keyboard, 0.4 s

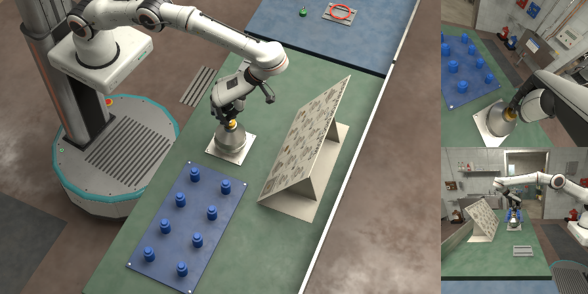R -7 1517 1118, 0 100 -3, -100 0 -7, 0, tips 11 72 170, 24 76 178, 9 62 105, -14 57 94, -31 55 84. Base. Camera 1671, -2 83 56, 100 2 0

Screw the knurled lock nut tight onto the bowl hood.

> a1 r2 w1 z27 thumb 1 -27 1 index -2 19 0
